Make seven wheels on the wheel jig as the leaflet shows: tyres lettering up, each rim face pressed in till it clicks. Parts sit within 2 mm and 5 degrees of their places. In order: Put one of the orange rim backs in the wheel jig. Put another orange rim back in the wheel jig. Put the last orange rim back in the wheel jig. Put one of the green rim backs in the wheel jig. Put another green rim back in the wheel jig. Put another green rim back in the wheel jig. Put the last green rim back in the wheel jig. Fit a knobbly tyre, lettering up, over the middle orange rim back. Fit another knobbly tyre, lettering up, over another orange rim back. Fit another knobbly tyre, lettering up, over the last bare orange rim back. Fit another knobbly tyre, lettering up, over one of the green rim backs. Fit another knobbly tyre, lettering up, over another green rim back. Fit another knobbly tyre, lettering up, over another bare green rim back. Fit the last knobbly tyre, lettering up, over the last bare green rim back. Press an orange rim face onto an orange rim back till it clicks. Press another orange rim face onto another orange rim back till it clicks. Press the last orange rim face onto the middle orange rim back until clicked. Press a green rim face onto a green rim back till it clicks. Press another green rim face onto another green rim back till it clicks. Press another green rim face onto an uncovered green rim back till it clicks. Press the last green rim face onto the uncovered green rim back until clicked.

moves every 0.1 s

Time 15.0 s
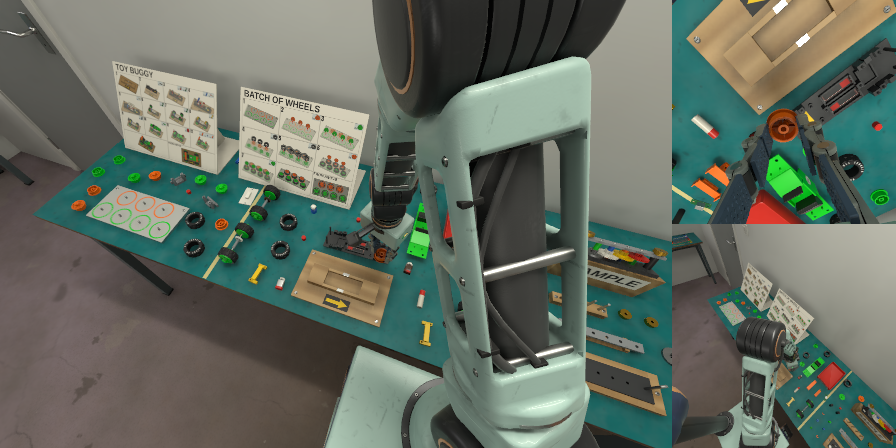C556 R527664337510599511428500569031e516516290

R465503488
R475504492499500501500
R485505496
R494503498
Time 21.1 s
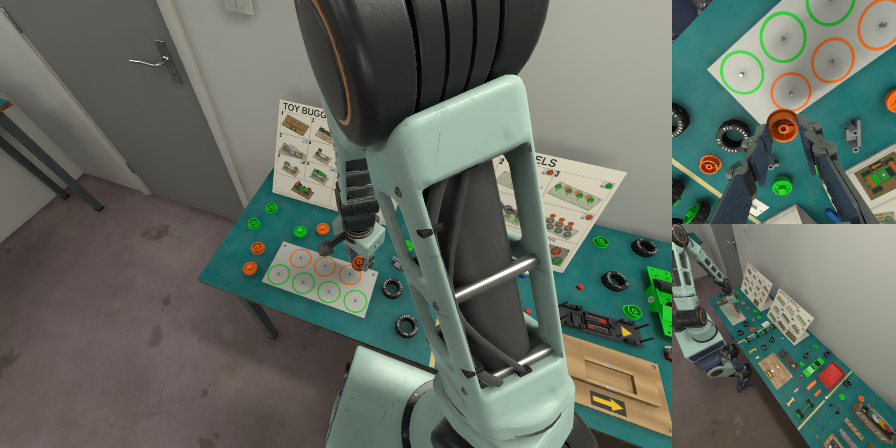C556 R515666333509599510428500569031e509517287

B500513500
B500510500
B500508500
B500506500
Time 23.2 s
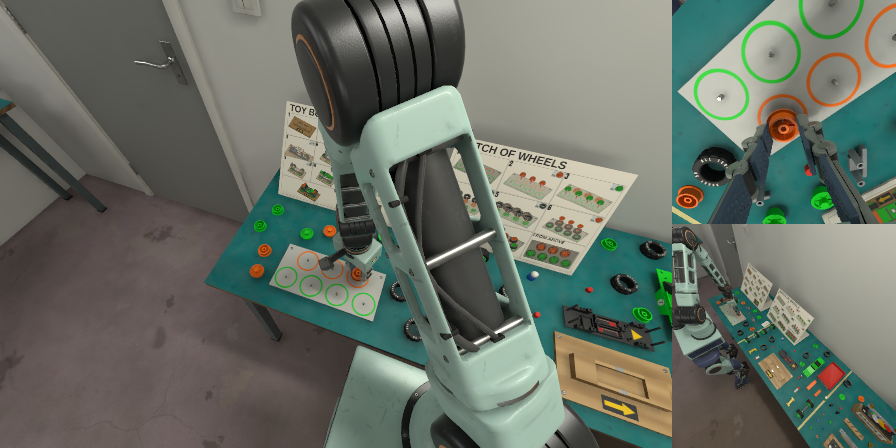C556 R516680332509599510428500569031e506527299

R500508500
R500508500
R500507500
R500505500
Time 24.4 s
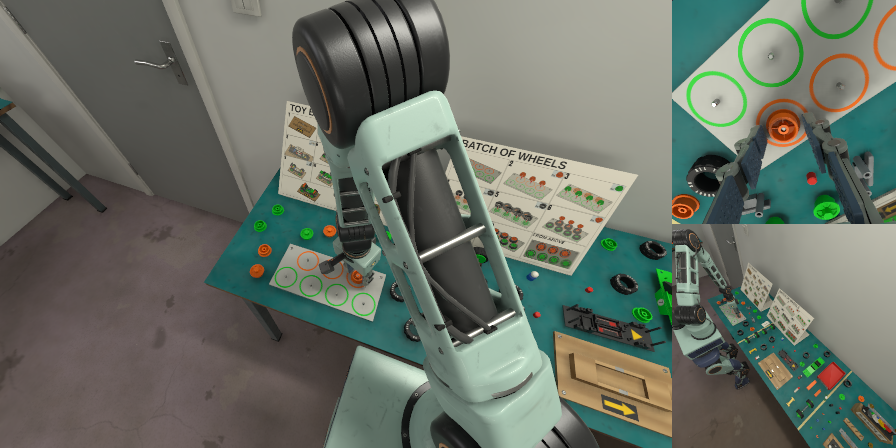C556 R516684332509599510428500569046e506530302

R500496500
R500490500
R507485498499497500500
R518482495498494501500
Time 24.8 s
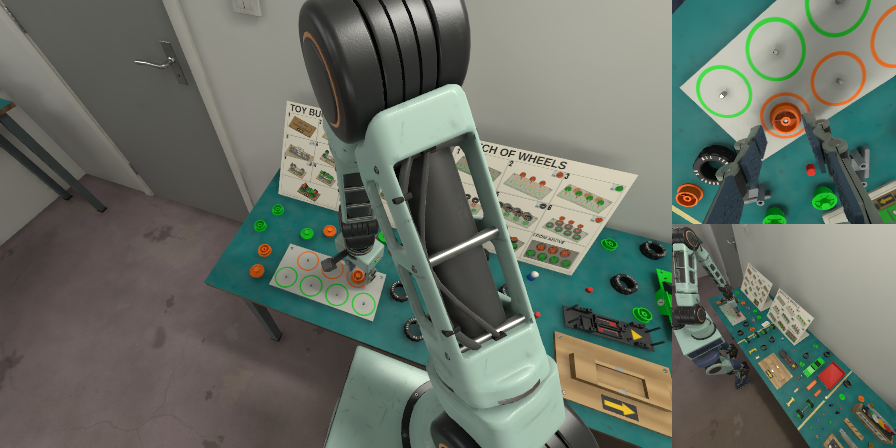C556 R518679331509599509425500567046e508527299

R533484491498492501500
R545490489498491501500
R550495487497491502500
R554498486497491502500
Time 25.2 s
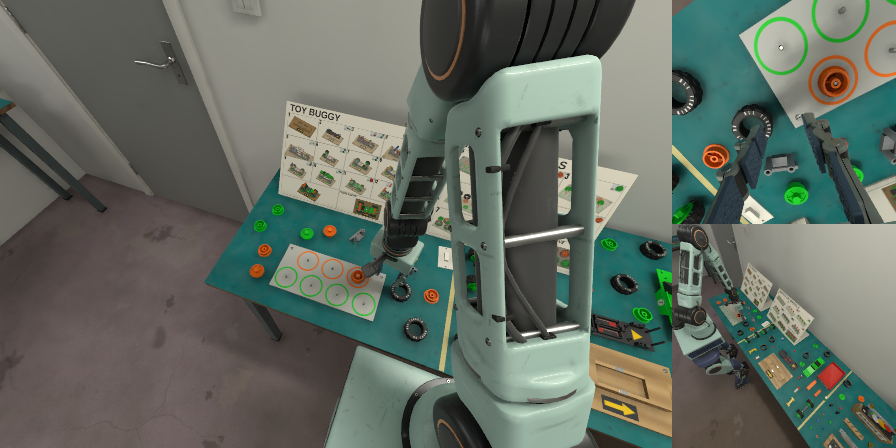C556 R537675326505600507417500556046e527520300

R553500485497491501500
R552502485497491501500
R548503487497491501500
R542506488497491501500
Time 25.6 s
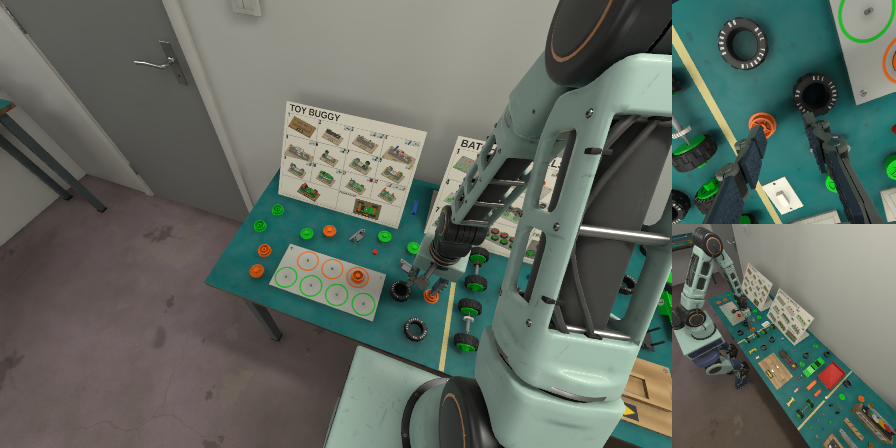C556 R558676320502600503410501544046e550520300

R531508491497492501500
R518509495497493501500
R508507498
R502503499500499500500
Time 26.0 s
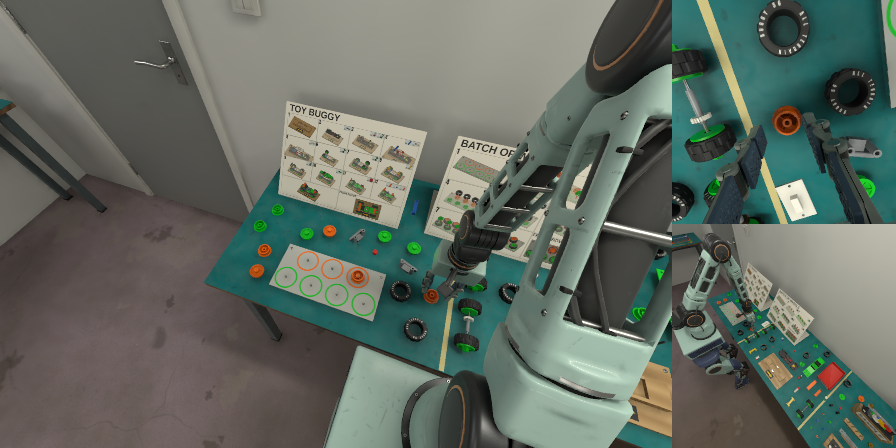C556 R565680318500600500407500536046e561523301

hold
R500500500500500500500
hold
R499503501
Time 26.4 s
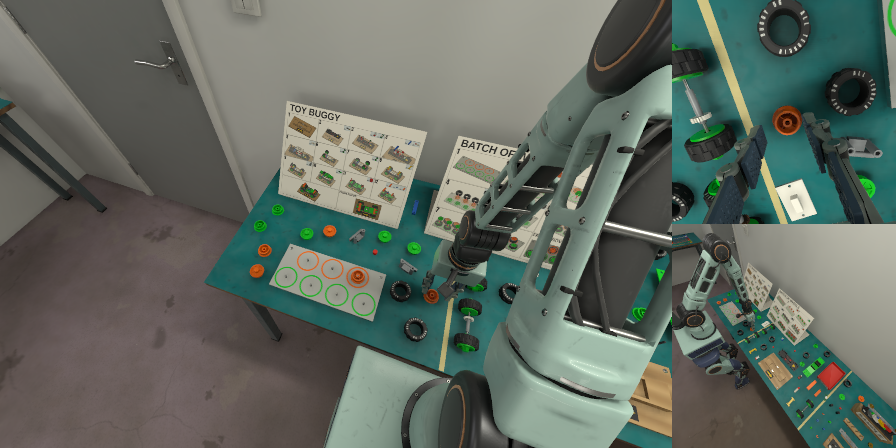C556 R565680318500600500407500536046e561523301

R498508502
R498510503499500500500
R499510502
R500509501
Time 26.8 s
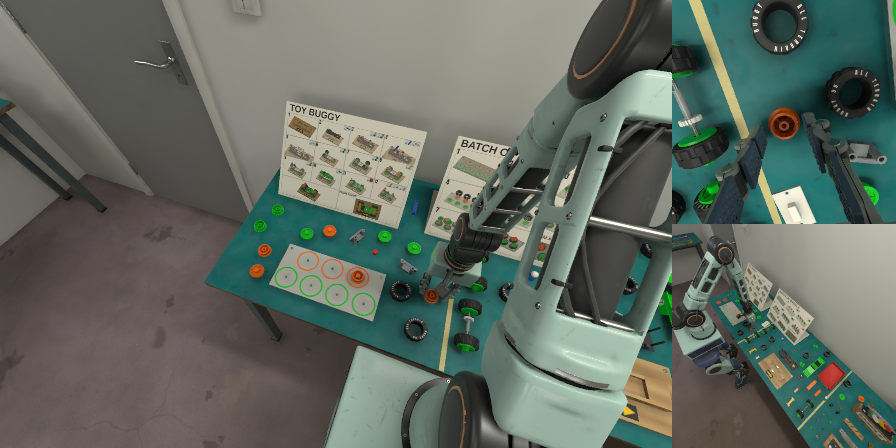C556 R565684319500600499407500536046e561526305

R500511500
R500509500
hold
hold
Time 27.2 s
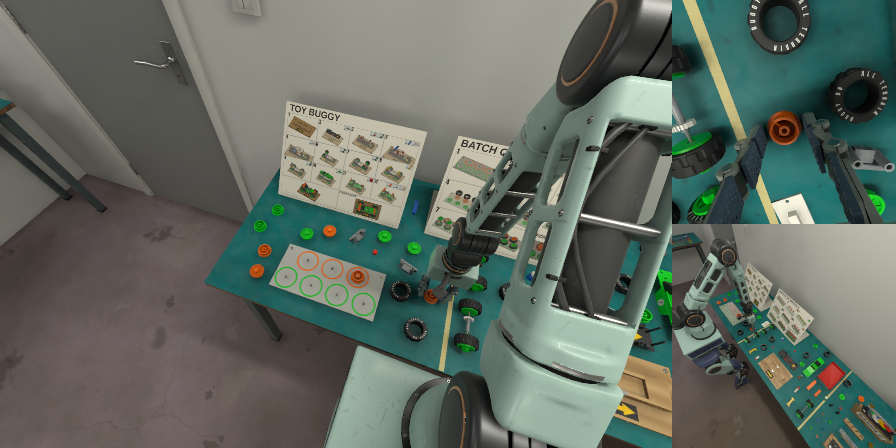C556 R565687319500600499407500536046e562529308

R500500500
hold
R500500500500500500478
hold
hold
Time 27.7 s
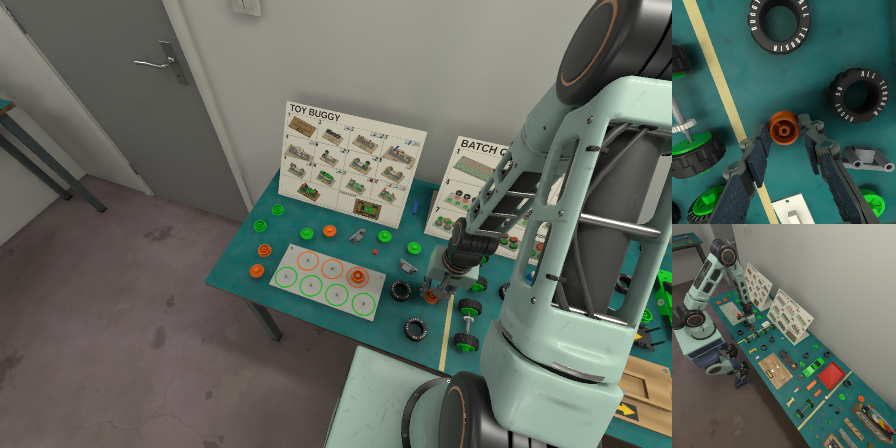C556 R565687319500600499407500536032e562529308

hold
hold
hold
R500497500
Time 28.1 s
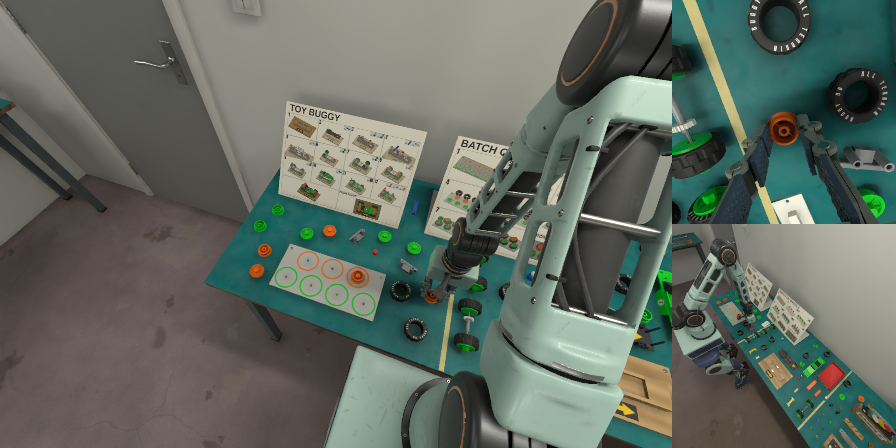C556 R565687318500600499407500536031e562529308

R500491501
R495484502
R486479503
R474481507
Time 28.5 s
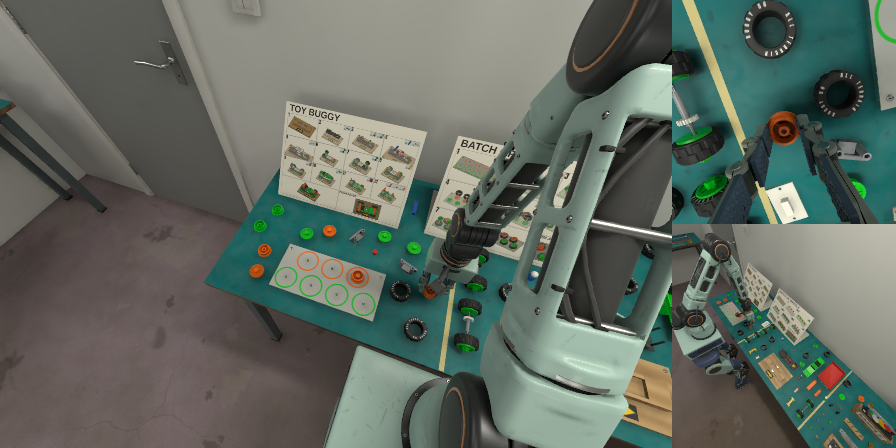C556 R561679320500600500407500536031e558524303

R461489511
R453496514
R450499515
R451500514
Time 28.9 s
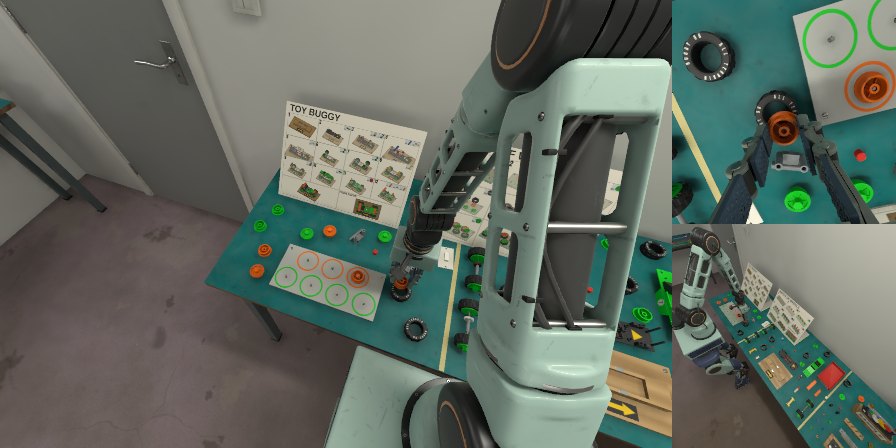C556 R541677326501600499407501536031e542522304

R451500515
R450500515
R451500514
R452500514
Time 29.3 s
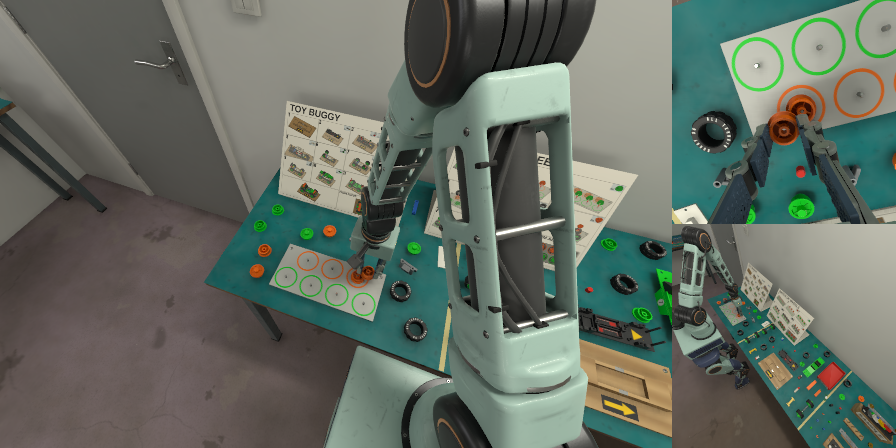C556 R519677332501600499407501536031e526524304

R452500514
R455500513
R461501511
R471503509
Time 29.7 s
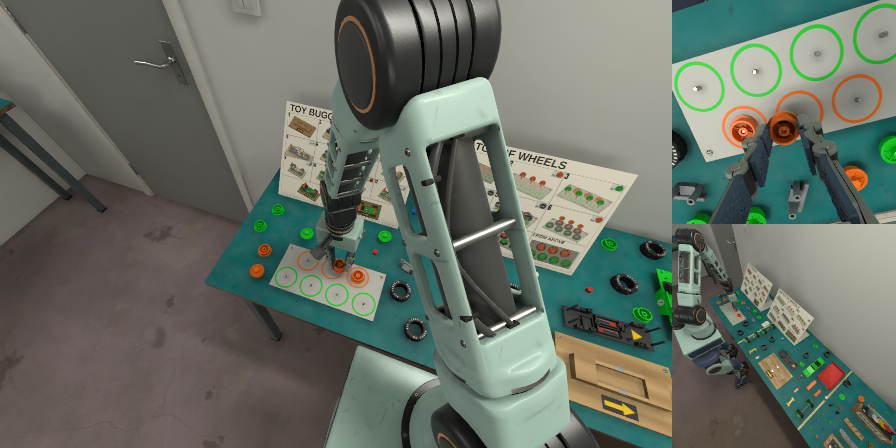C556 R501678337501600499407501536031e514527303

R483505506
R491505503
hold
hold
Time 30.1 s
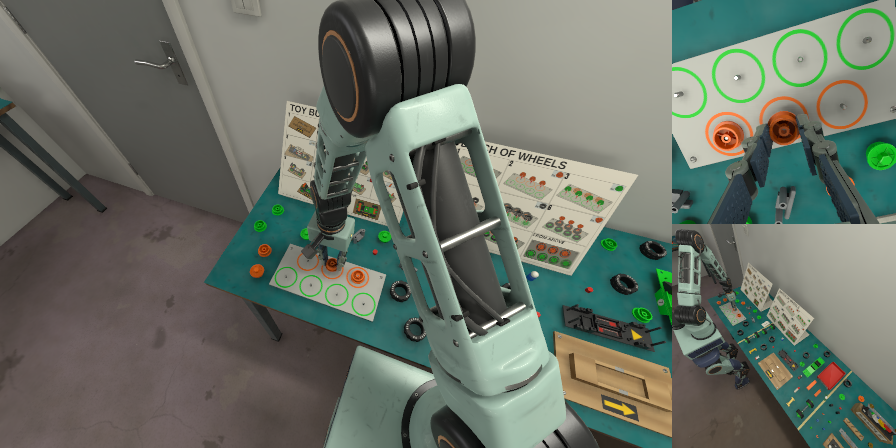C556 R498679339501600499407501536031e511529304

hold
R500503500
R500507499
R500509499
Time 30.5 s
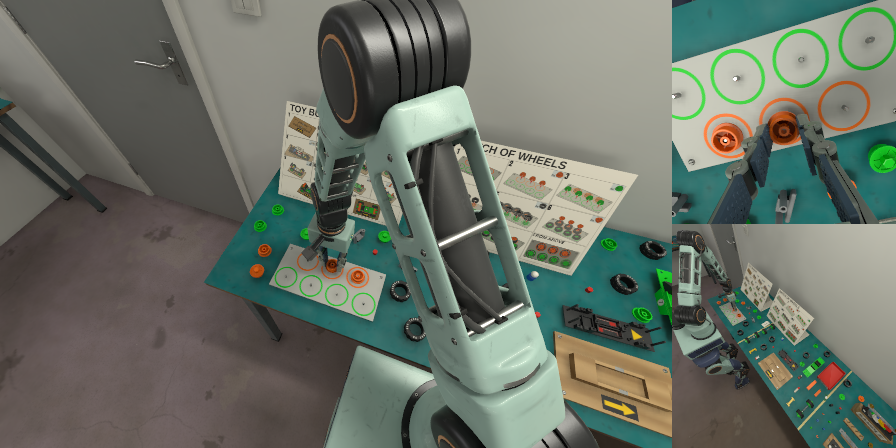C556 R498681338501600499407501536031e510530305

R500508500
R500508500
R500508500
R500505500
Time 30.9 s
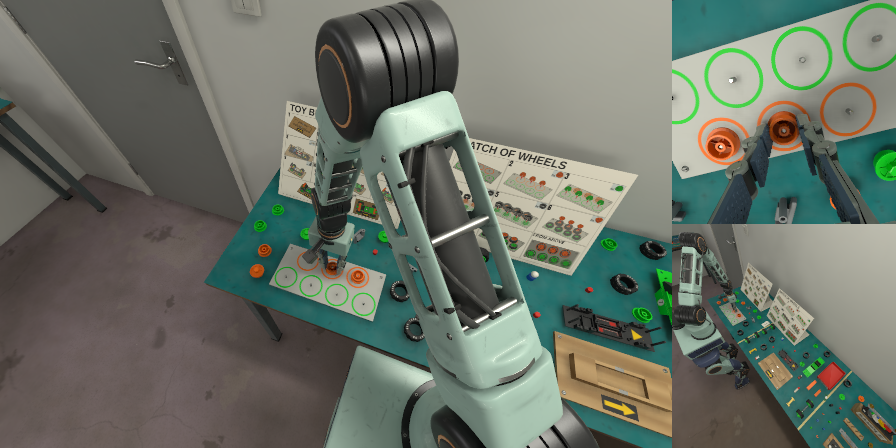C556 R498685338500600499407501536031e510533307

hold
hold
R500501500500500500514
hold
hold
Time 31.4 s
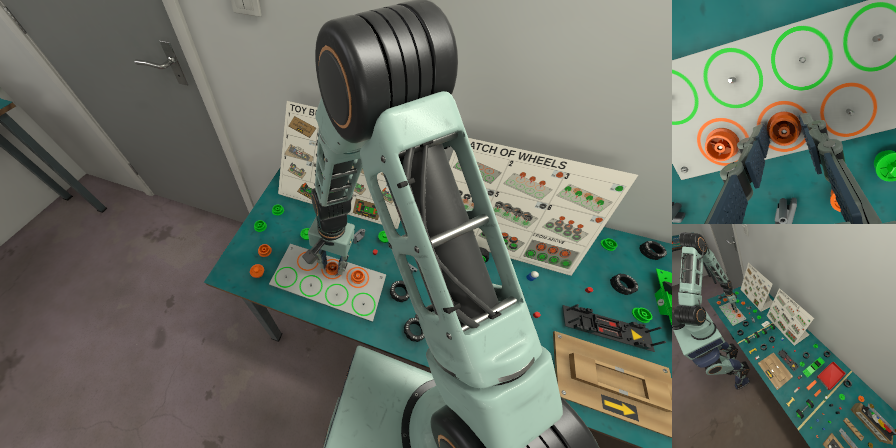C556 R498685338500600500407500536045e510533307

hold
R500497500
R500491500
R496484501
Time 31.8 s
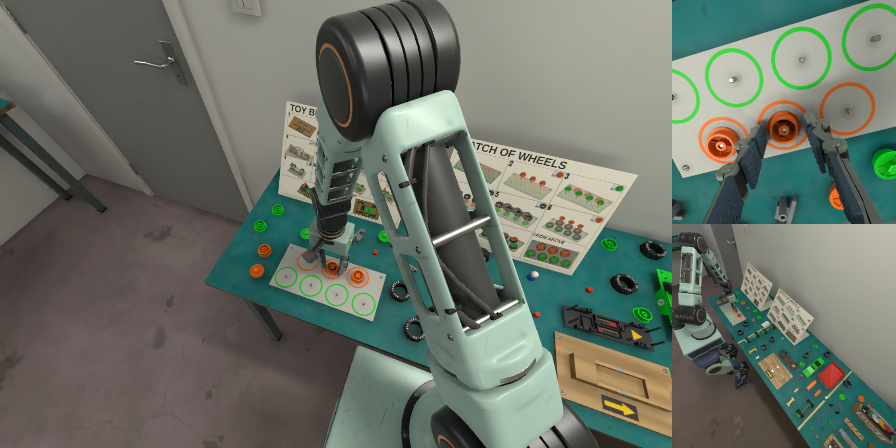C556 R498683338500600500407500536046e510532306

R489479503
R478481507
R465488511
R457495515
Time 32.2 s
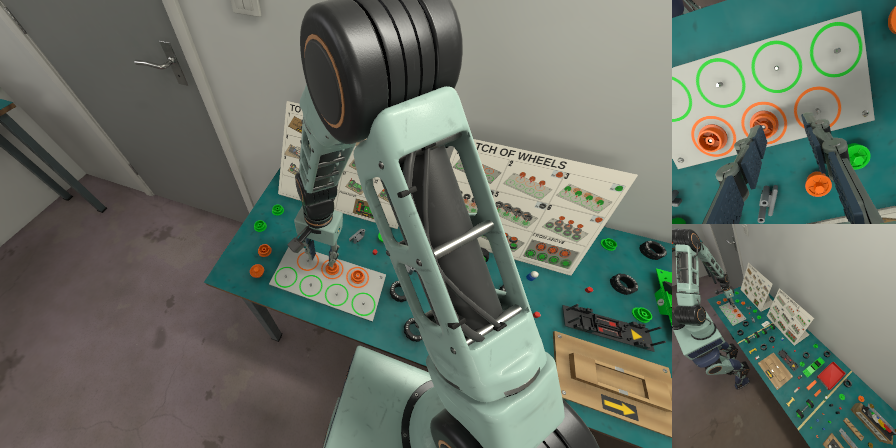C556 R488676342500600500407500536046e506529301

R455499515
R454500514500500501500
R454500514
R454500515
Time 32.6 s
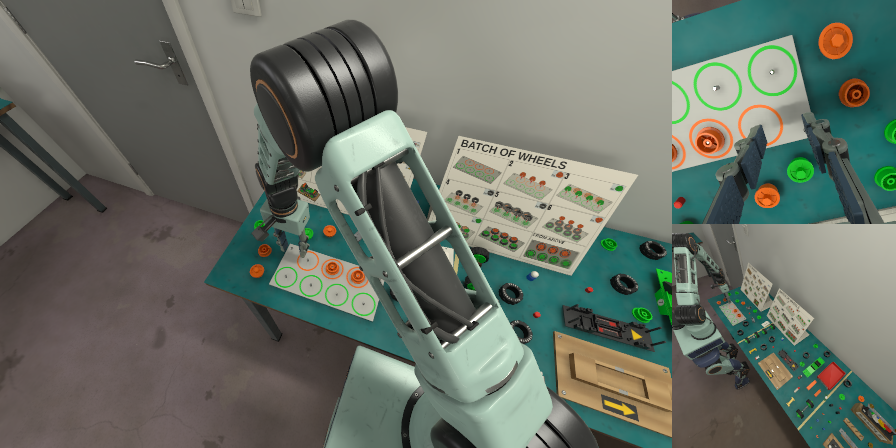C556 R468675348500600499407500536046e496536301

R454500515
R459502513
R465506511501499501500
R476509509
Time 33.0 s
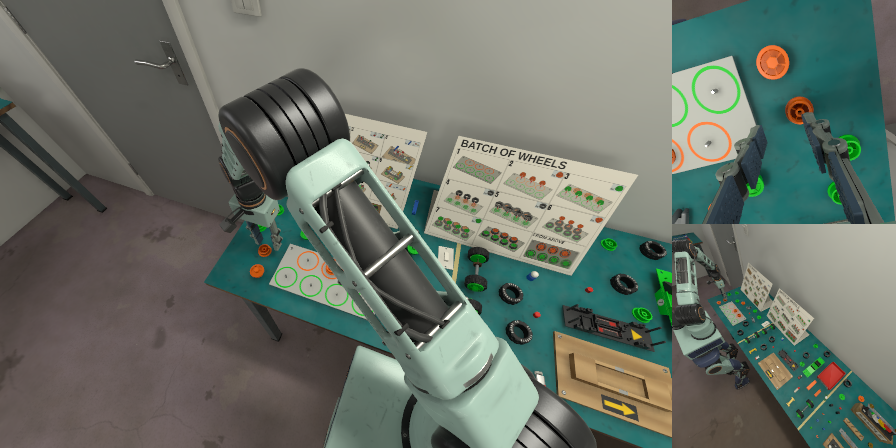C556 R451677354500600499406501535046e488546302

R487510505
R495507502
hold
hold
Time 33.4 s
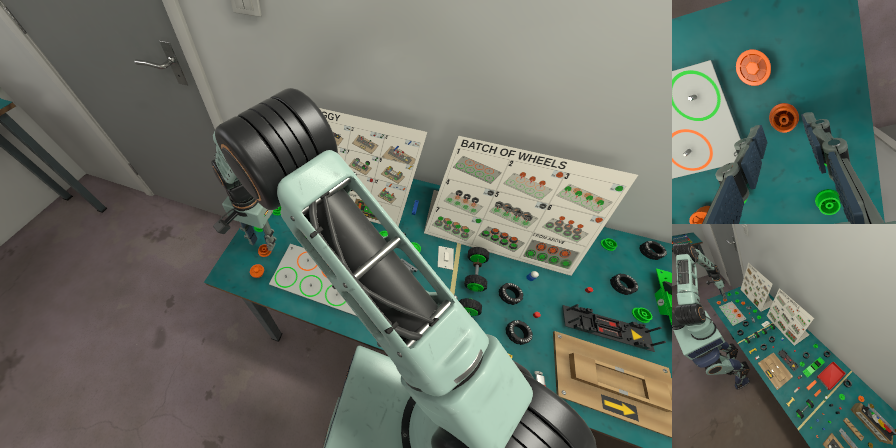C556 R447680355500600500406500535046e486550303

R500500500
hold
R500506500
R500515499500501500500
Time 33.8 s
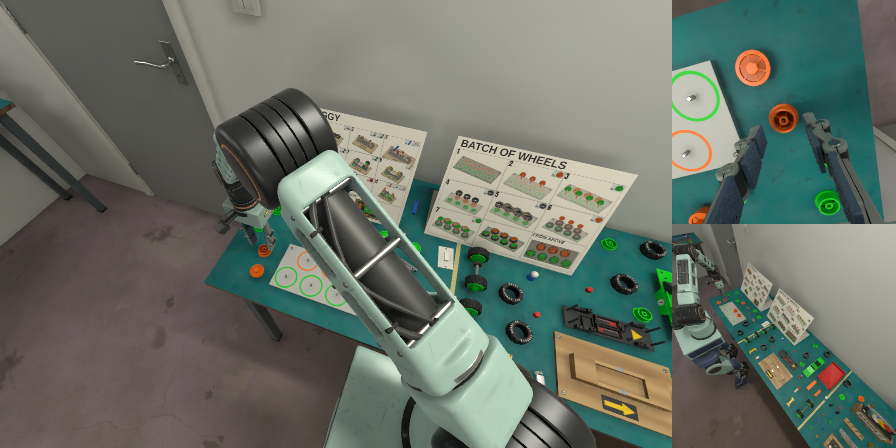C556 R447681355500600500406500535046e486550303

R500519499
R500516499
R500510500
hold
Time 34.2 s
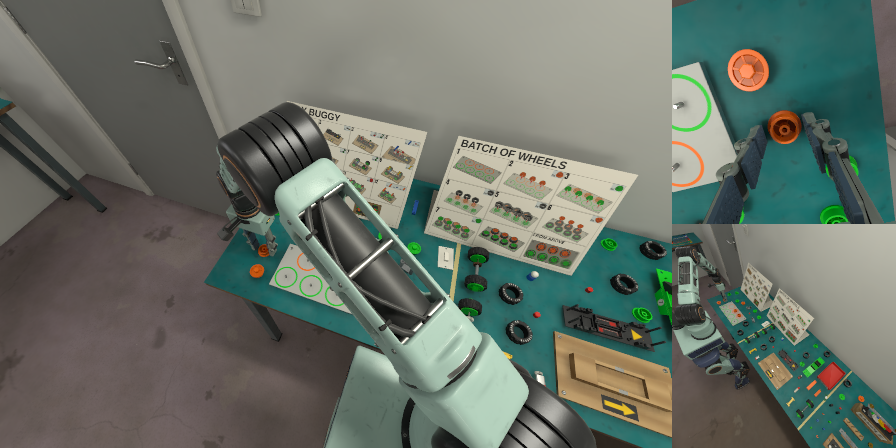C556 R447687355500600500407500536046e485555305

hold
hold
hold
R500500500500500500478
hold
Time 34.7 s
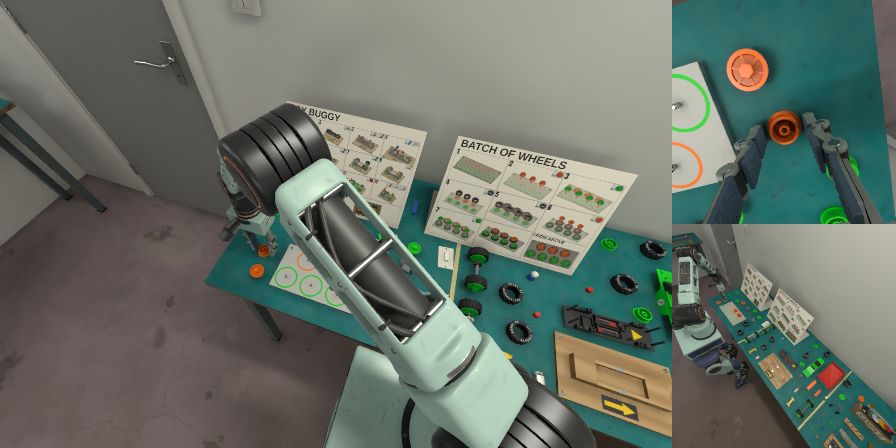C556 R447687355499600500407500536044e485555305

hold
hold
hold
hold
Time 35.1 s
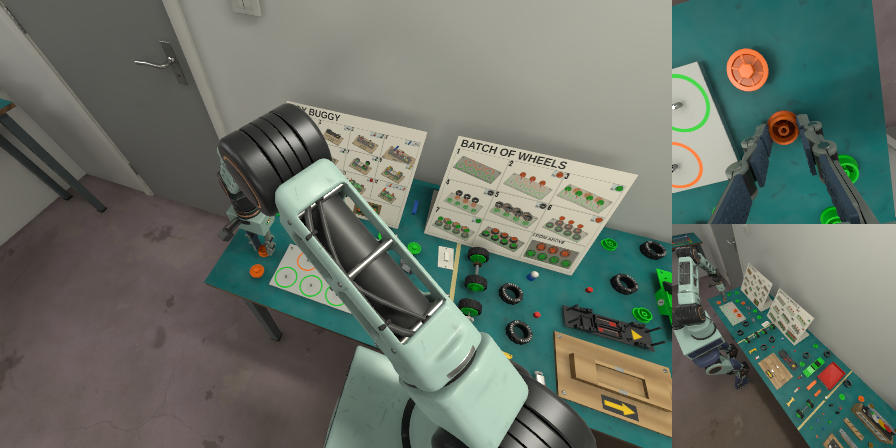C556 R447687355500600500407500536032e485555305

R500497500
R500491500
R504485498500500500490
R513480496
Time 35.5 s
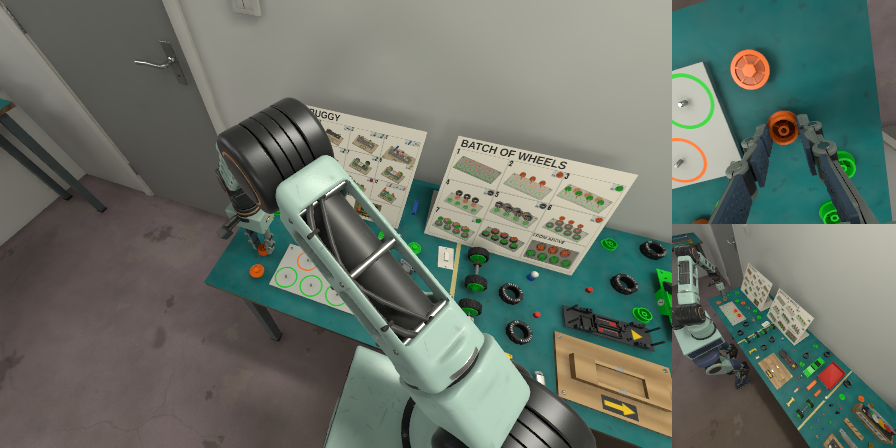C556 R447684354499600500407499536031e485552304

R525481494
R537487490
R544494488
R546498487
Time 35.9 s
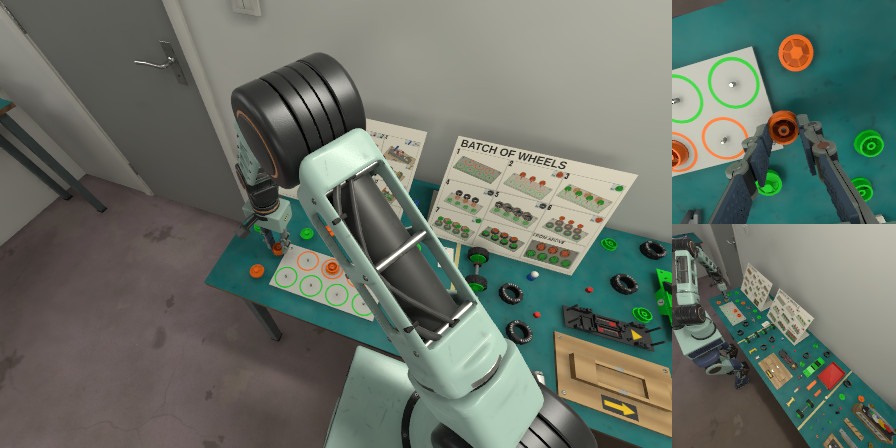C556 R462678350499600501407499536031e493540302

R543501488
R536503490
R527504493
R517504496
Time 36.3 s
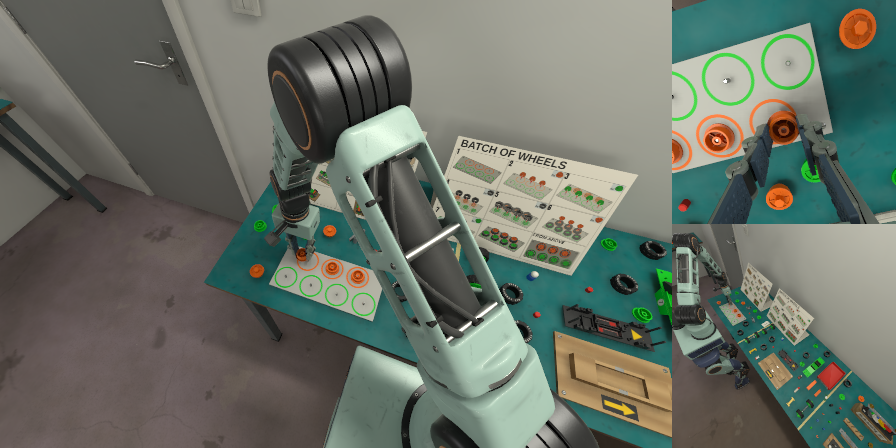C556 R478679346499600500407499536031e501535303

R509504497
hold
hold
hold
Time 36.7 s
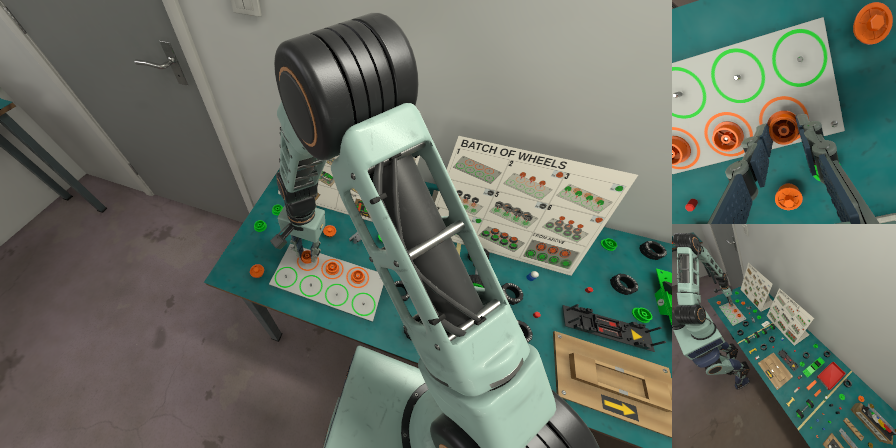C556 R480680345499600500407500536031e502535304

R500503500
R500506500
R499508500
R499508500
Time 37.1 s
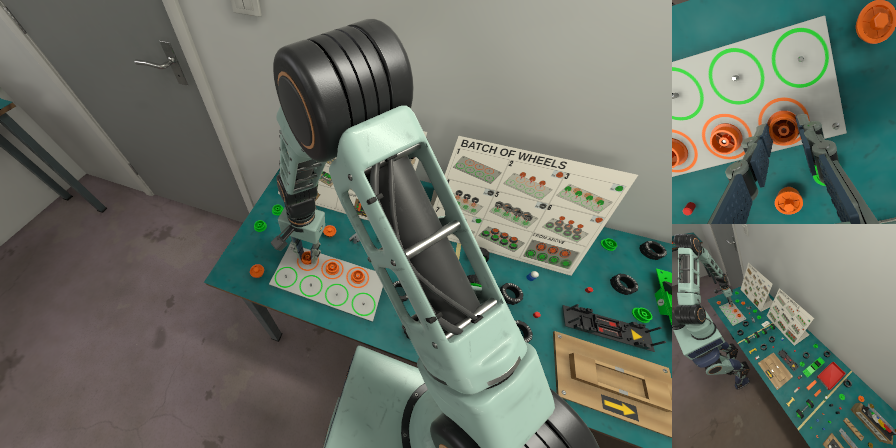C556 R480682345500600500407500536031e501536305

R500508500
R500508500
R500505500
hold
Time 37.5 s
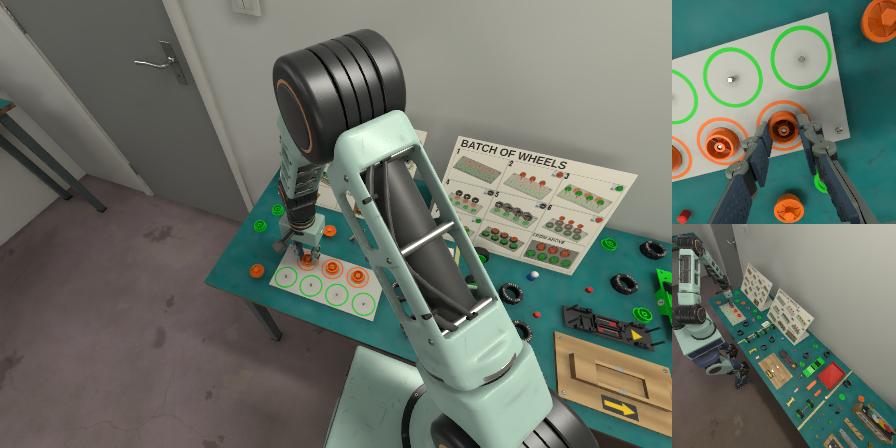C556 R480685345499600500407499536031e501538306

R500501500
hold
R500501500500500500514
hold
hold
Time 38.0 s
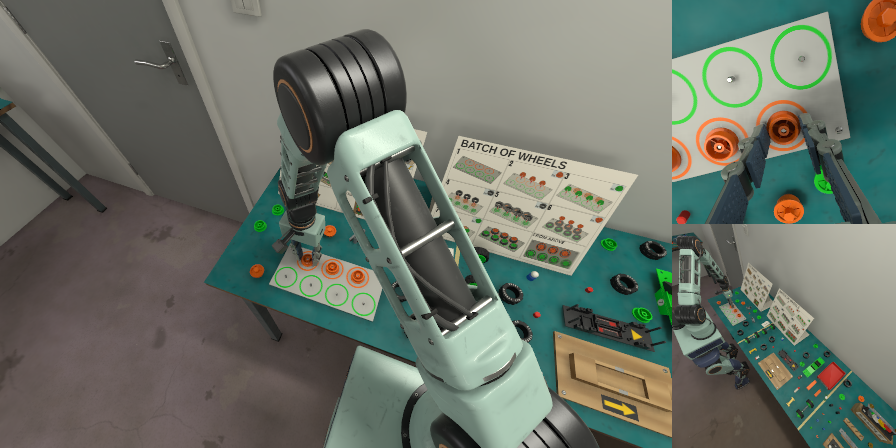C556 R480685345499600500407499536044e501538306

hold
R500499500
R500494500
R499488501
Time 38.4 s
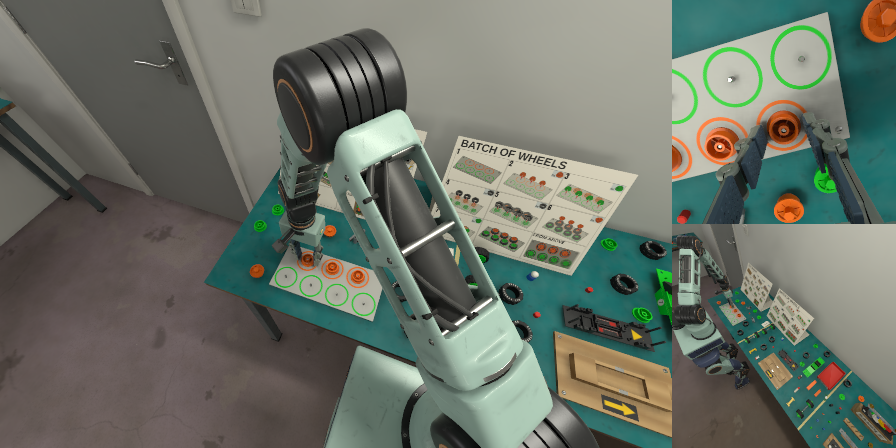C556 R480684345499600500407499536045e501538306

R496482508501499499500
R491480517502498499500
R484484528503498499500
R479490537503497499500
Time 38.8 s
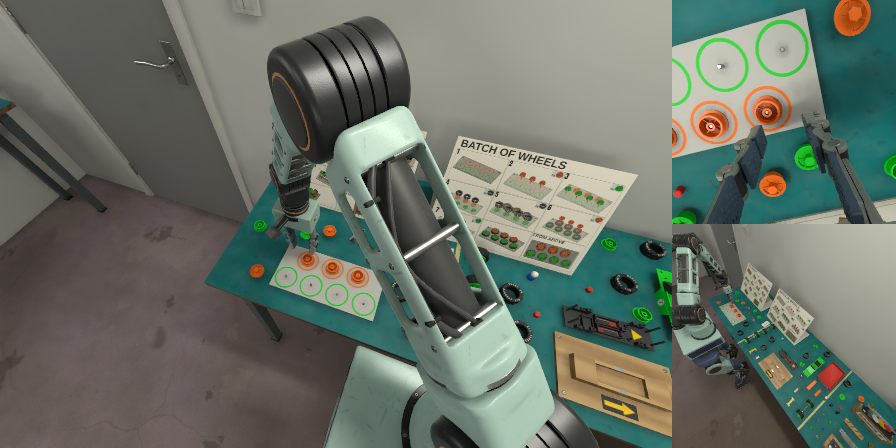C556 R476676353500600503406499534045e500536304

R477496541502497499500
R477498542503498499500
R477500541503498499500
R476500542503497499500
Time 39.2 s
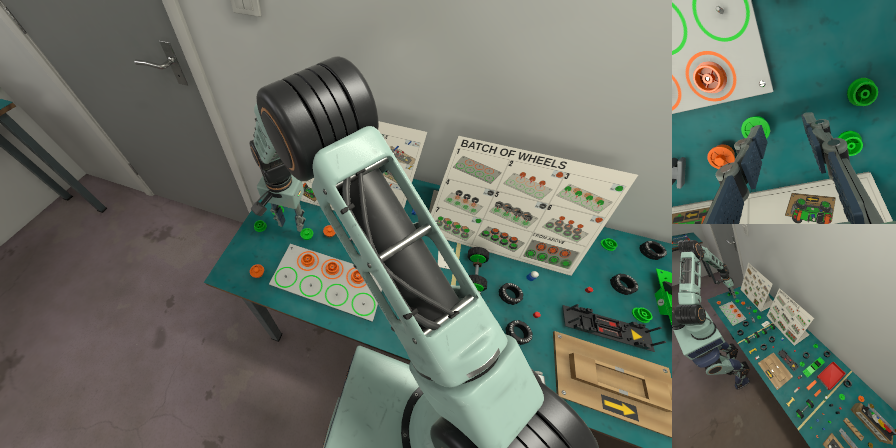C556 R465675371502600506405500530045e495547308

R477502542504497499500
R477502540504497500500
R480504534504497500500
R485507528504498500500
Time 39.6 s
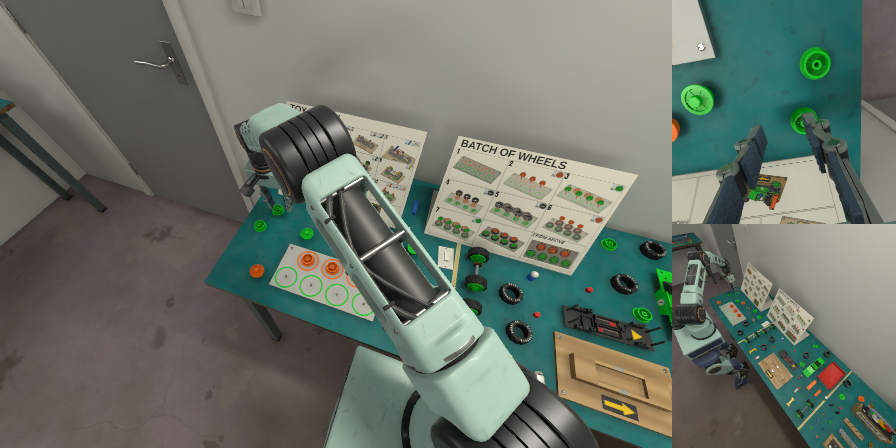C556 R456676387503599510403501526045e492563314

R490509519503498500500
R494508511503498500500
R498505505502499500500
R499501501
